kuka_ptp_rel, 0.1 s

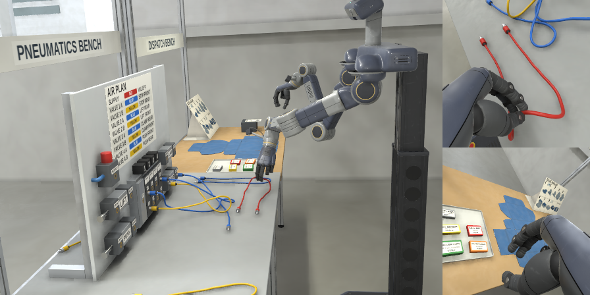R joints 31 34 10 121 -3 -106 -6, 412 -460 1151, 16 -13 -98, 77 -60 21, 27, tips 15 26 124, 24 68 126, 6 68 125, -10 40 66, -21 39 59. L joints -12 65 -90 56 49 -99 158, 494 -35 904, 14 -16 -98, -12 -98 15, 0, tips 14 -45 124, 24 -55 125, 7 -58 124, -10 -43 56, -22 -42 51. Torso joints 691. Base. Camera 323 2021 1557, 16 -96 -24, -99 -15 -5

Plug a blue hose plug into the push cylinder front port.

R: PTP_REL {A1 -0.04, A2 0.00, A3 -0.04, A4 0.07, A5 -0.06, A6 -0.06, A7 0.04}
L: PTP_REL {A1 -4.52, A2 -0.37, A3 0.27, A4 -6.26, A5 0.02, A6 0.76, A7 -1.24}
